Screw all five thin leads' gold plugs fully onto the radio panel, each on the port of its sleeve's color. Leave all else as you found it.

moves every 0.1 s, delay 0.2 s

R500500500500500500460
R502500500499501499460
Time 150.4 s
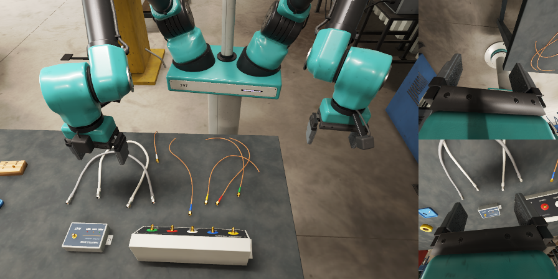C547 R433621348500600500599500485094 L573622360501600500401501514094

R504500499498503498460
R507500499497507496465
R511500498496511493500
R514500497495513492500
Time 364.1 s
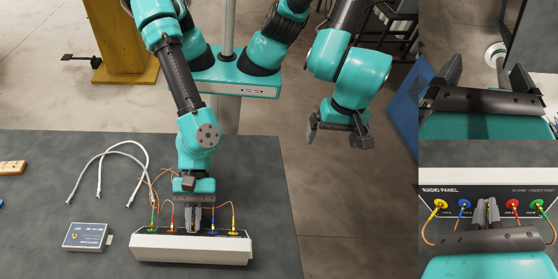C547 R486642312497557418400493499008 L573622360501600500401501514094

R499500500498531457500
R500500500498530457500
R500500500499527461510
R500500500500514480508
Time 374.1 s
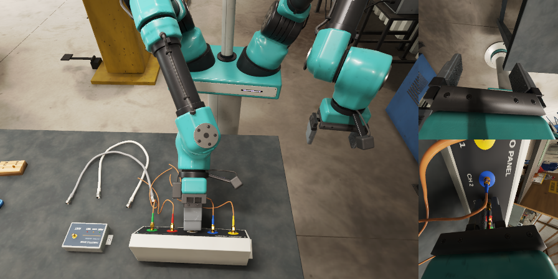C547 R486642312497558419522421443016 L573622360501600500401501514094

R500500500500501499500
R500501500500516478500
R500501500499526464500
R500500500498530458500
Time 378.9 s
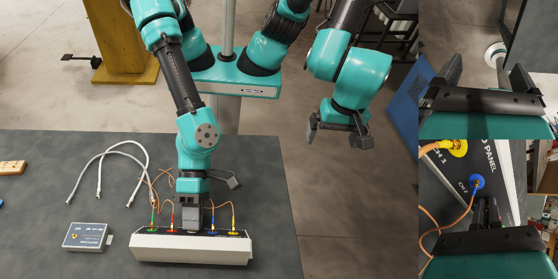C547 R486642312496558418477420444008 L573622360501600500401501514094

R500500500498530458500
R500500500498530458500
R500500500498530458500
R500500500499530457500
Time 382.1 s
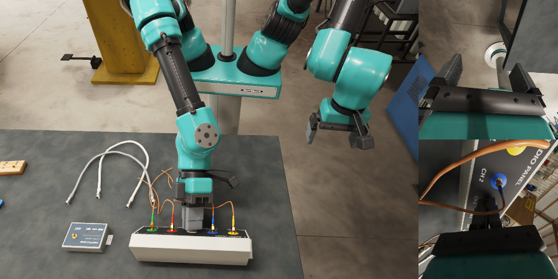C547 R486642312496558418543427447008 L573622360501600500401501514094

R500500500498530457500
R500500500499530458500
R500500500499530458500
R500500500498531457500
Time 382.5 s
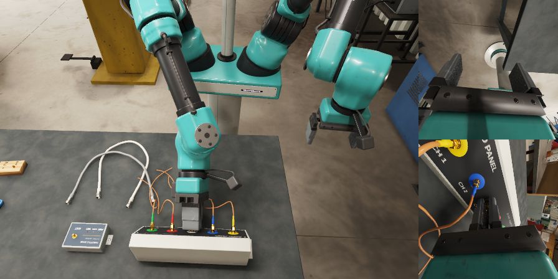C547 R486642312497558418468422446008 L573622360501600500401501514094

R500500500498531458500
R500500500498530458500
R500500500498530457500
R500500500499530458500
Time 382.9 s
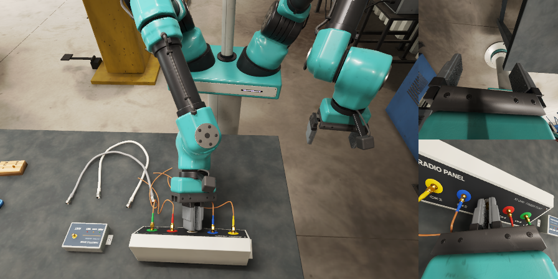C547 R486642312496558418415455472008 L573622360501600500401501514094

R500500500499530458500
R500500500498530458500
R499500500498530458500
R499500500498530457500
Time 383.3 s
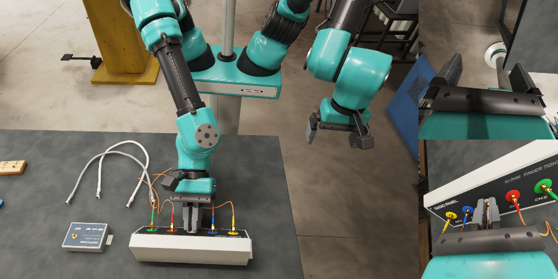C547 R486642312496558418406525522008 L573622360501600500401501514094

R499500500499528460500
R499500500500518475500
hold
R499500500500501499500
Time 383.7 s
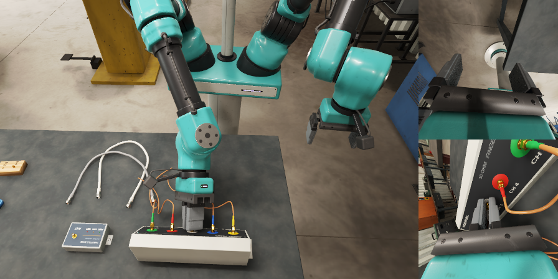C547 R486642312497558419452571552008 L573622360501600500401501514094

hold
hold
hold
R499500500500497505510
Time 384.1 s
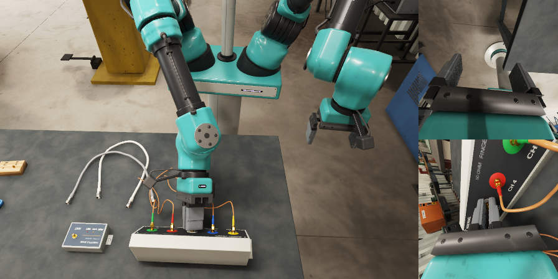C547 R486642312497558419456572553008 L573622360501600500401501514094

R499500500500493511508
R500500500501484524500
R500500500502474536500
R500500500502470541500
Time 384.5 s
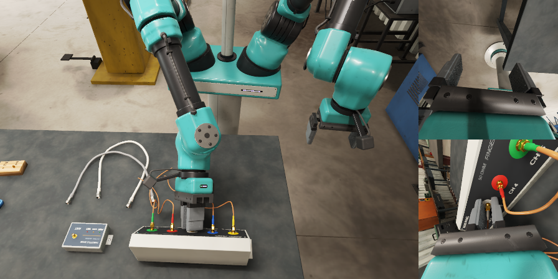C547 R486642312496558418443566549016 L573622360501600500401501514094

R500500500502470542500
R501500500502470543500
R500500500501470542500
R500500500502469542500
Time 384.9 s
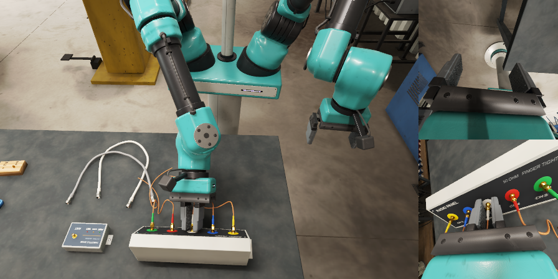C547 R486642312496558419402514515016 L573622360501600500401501514094

R500500500502470542500
R500500500501470543500
R500501500502470543500
R500500500502469543500
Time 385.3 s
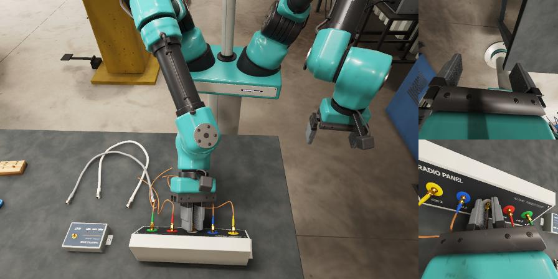C547 R486642312496558418417453470016 L573622360501600500401501514094

R500500500502469542500
R500500500502470542500
R499500500502470543500
R500500500502470542500
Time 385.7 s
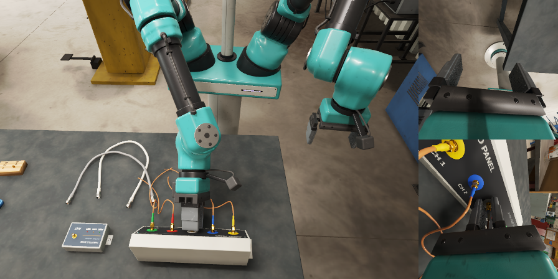C547 R486642312497558419482419443016 L573622360501600500401501514094

R500500500501472538485
hold
R500500500500501499500
R500500500500515479500
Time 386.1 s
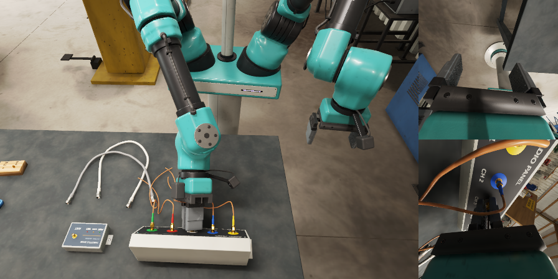C547 R486642312497558418551431449008 L573622360501600500401501514094

R500500500499524466500
R500500500498528461500
R500500500498529460500
R500500500499529459500
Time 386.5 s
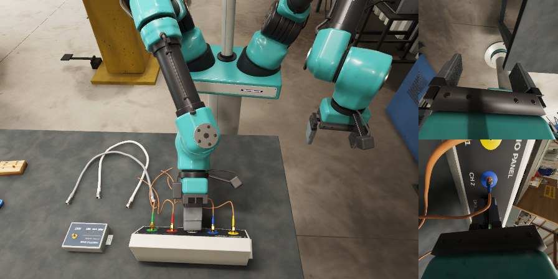C547 R486642312497558419519420443008 L573622360501600500401501514094

R500500500499529459500
R500500500498529460500
R500500500498529460500
R500500500499528460500
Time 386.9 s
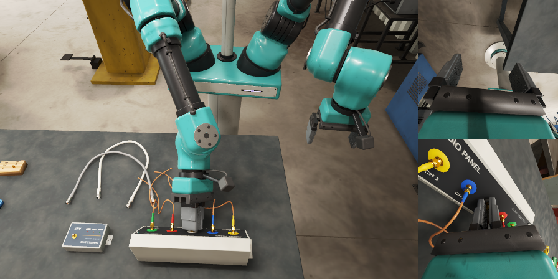C547 R486642312496558418438435456008 L573622360501600500401501514094

R500500500499529459500
R500500500498529459500
R500500500498528462500
R500500500499517476500
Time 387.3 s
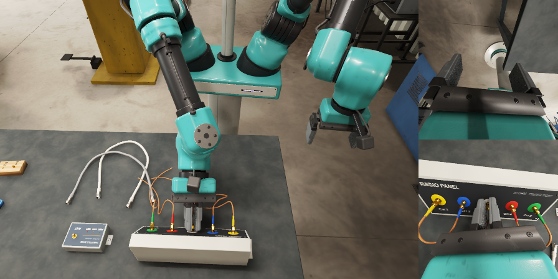C547 R486642312496558419401485494009 L573622360501600500401501514094

hold
R499500500500501499500
hold
R500500500500500500514
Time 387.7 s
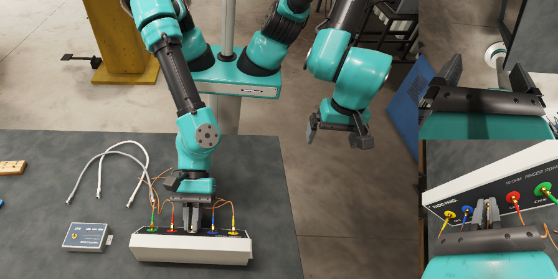C547 R486642312496558418402514514008 L573622360501600500401501514094

hold
hold
hold
R500500500
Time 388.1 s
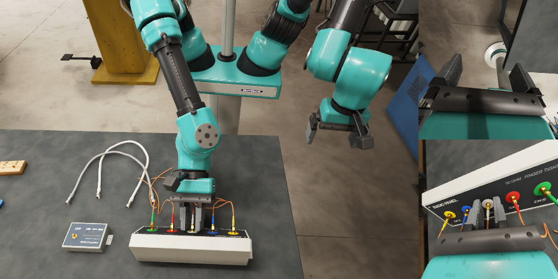C547 R486642312496558418402514514022 L573622360501600500401501514094

R500500500500497504500
R500500500500495507500
R500500500500496505500
R500500500500499502500
hold
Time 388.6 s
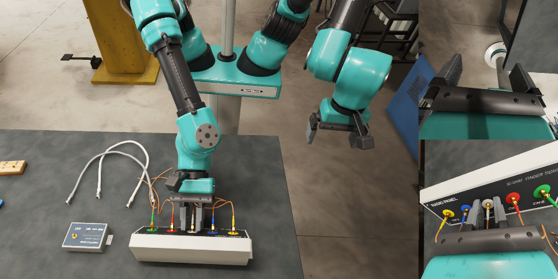C547 R486642312496557418401509511022 L573622360501600500401501514094

hold
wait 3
R500496501
R499491502
R499484503
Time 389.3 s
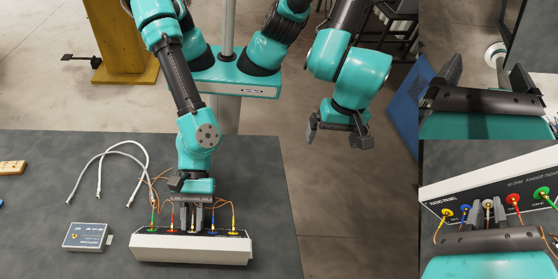C547 R486642312496557418401507510022 L573622360501600500401501514094

R499478506501499500500
R500473514
R501471522501498500500
R503469529501497501500
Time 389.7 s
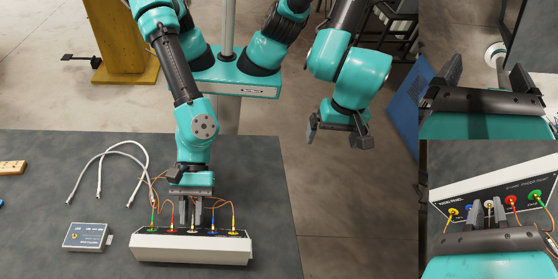C547 R486636314496558418401507509022 L573622360501600500401501514094

R503468533500497501500
R503469534500497500500
R502472532500497500500
R502479525500497500500
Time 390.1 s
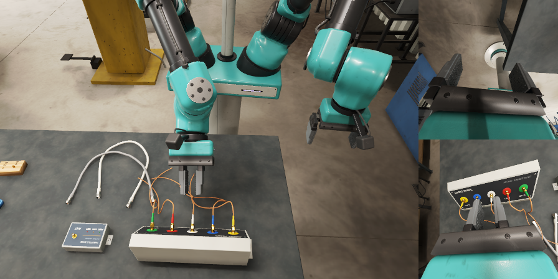C547 R487622326499558419400506506022 L573622360501600500401501514094

R502487516
R501494507
hold
hold
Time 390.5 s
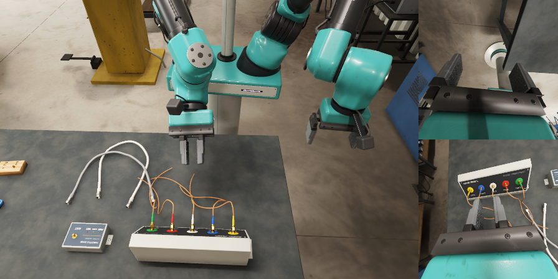C547 R488613337502558419400506502022 L573622360501600500401501514094

R500500500
hold
hold
hold
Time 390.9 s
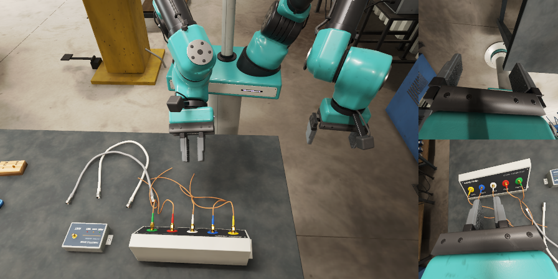C547 R488612337502558419400506502022 L573622360501600500401501514094

hold
hold
hold
hold
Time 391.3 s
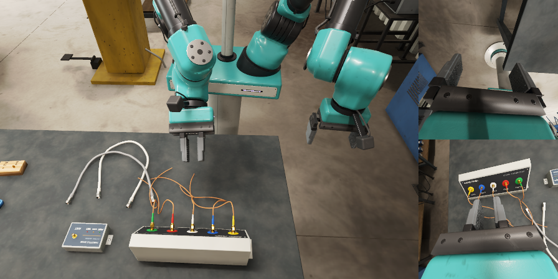C547 R488612337502558419400506502022 L573622360501600500401501514094

done
